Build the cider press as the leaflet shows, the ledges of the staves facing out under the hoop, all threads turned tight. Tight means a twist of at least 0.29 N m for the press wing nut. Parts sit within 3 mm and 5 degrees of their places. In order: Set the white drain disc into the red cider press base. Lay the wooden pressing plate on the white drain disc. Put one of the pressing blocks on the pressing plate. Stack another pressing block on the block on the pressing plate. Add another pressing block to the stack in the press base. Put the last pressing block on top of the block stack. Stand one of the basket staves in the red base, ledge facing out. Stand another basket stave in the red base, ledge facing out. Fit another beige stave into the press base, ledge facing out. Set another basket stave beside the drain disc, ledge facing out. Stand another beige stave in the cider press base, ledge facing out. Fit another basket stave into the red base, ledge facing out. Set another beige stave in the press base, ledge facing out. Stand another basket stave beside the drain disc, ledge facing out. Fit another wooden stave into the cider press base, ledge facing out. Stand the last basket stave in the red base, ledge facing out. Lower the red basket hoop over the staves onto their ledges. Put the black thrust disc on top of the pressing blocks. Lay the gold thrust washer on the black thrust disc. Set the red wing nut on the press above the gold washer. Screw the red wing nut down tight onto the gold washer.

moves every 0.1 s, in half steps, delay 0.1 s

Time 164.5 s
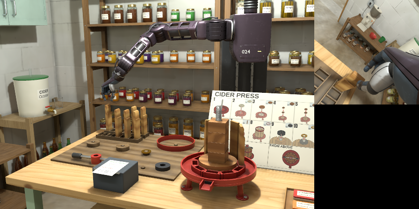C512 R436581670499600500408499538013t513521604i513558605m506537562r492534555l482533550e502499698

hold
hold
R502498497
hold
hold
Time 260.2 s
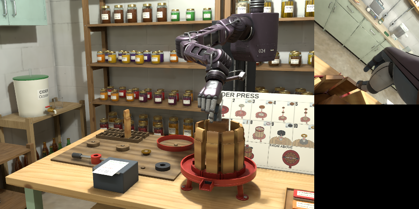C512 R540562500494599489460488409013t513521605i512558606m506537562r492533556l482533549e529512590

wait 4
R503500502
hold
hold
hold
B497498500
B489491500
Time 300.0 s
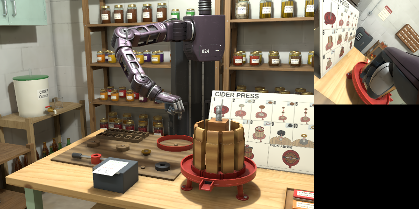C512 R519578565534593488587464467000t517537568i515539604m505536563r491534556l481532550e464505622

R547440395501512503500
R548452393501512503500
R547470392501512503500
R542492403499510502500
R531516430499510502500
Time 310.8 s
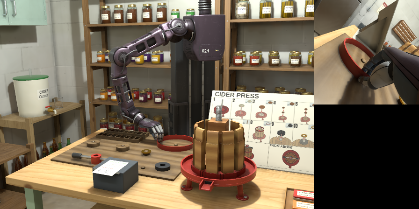C512 R499621627536591480580459456003t513531604i518547605m503547605r489551602l477547592e457525641

Ri500496500m500495500
Rt500506498m500499499r500499500l500497500
Rt502520492i499492496m500496497r500497499
Rt503527488i499488494m500494496r500496499
Rt503525488i499487493m501493496
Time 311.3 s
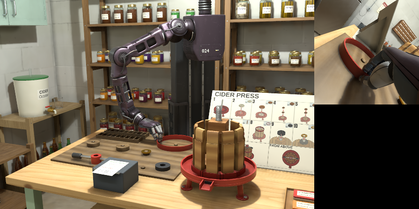C512 R499621627536591480580459456000t513534604i518544605m503545605r489550602l476542592e457525641

R502496501t503525487i498485492m501491495r501495498
R502482501498500496500t503528484i496484491
R500468500495500492500t503529484i494484491m500490495r501495498
R500462500495500490500t504530482i497482490m501490494
R500464500495500490500t504530482i498480489m501489494
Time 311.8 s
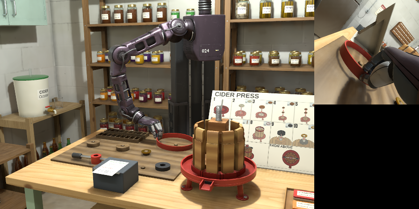C512 R499618628538590479579457456000t513535603i518545605m503545605r490550602l476542592e456523642

R502476501r500495498
Ri499478488
hold
hold
R504464498
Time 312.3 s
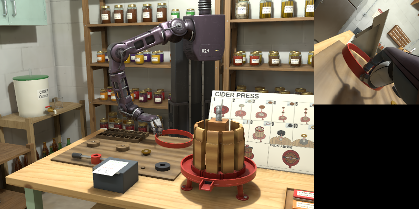C512 R499613628541588477577453457000t513536603i517546605m501544605r489548602l476542592e455520643

R506428494
R510392488497502498500
R515376481498504496500
R519362474498504496500
R520362473e485396571
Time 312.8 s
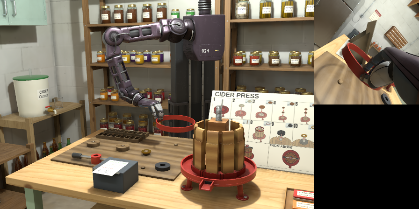C512 R501591624541588476576453456000t513536603i517546605m501544605r489548602l476542592e449503649

R523364465497504498500
R527370455497506498500
R537390436498510496500
R547408414498512496500
R553432394498516496500
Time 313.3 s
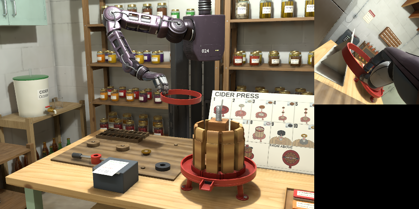C512 R508561613540588473574452452000t513536603i517546605m501544605r489548602l476542592e448481664

R554450385497516498500
R545466405497514498500t503529483i499478488m503489493
R535474428497510498500
R528480442497508498500
R526482445497508498500m500490495
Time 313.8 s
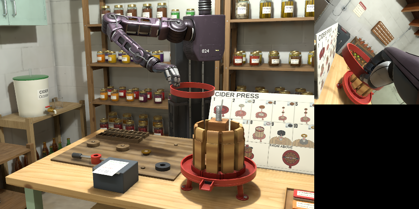C512 R518551590537587469568451445000t513536603i517546605m504544605r489548602l476542592e448488658

R525484447497508498500
R525482447496508499500
R527482448497508501500m502489494
R527482448496510499500
R527482444496510499500
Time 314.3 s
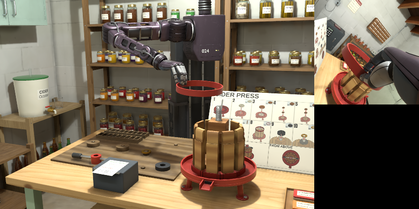C512 R524547576535587466564451441000t513536603i517546605m501544605r489548602l476542592e449498650

R533480421496512499500
R541482393497514498500
R544492374497516498500e555508397
R541508371496518499500t502529483m503489493e566514400
R533542388496516499500
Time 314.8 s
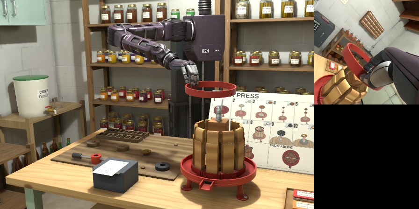C512 R533545552531586461557450435000t513536603i517546605m501544605r489548602l476542592e457501631

R525574414496514499500
R513584451
R504570479m501490494
R501544496
R502522501
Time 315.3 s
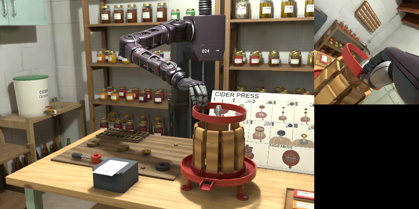C512 R537562536528586458552449432000t513536603i517546605m506544605r489549602l476542592e470513617

Rm497493496
hold
R501498503m498492495
Rt503528484m500490494
hold
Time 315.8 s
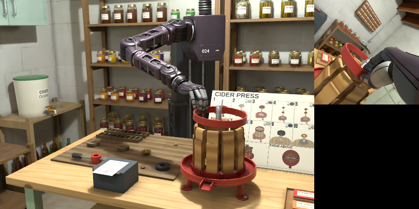C512 R537564536528586457552449432000t512536603i517546605m504544605r489549602l476542592e471516617

hold
hold
R501494506m503489494r501495498
hold
R501494506
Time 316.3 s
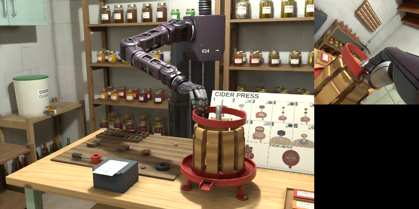C512 R537564536528586457552449432000t512536603i517546605m501544605r489549602l476542592e471516617

hold
hold
hold
R502506501495500497500
R499518502493500493500
R498524503493502493500
